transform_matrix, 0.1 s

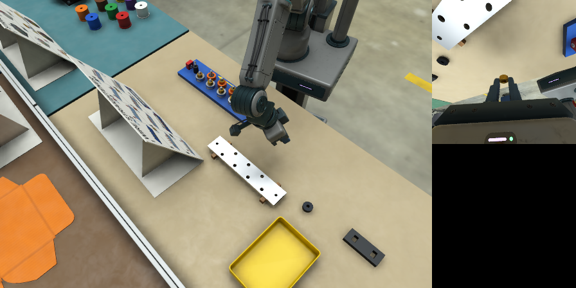R 498 180 110, -37 35 -86, -66 -75 -2, 18. Base. Camera 1035 323 883, -45 -32 -83, -53 85 -4
matrix: 0.650 -0.662 -0.374 0.498 -0.564 -0.749 0.348 0.180 -0.510 -0.015 -0.860 0.110; gripper: 0.018
base: 0.000 0.000 0.000

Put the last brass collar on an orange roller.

matrix: 0.646 -0.662 -0.381 0.479 -0.566 -0.749 0.344 0.118 -0.513 -0.007 -0.858 0.113; gripper: 0.000
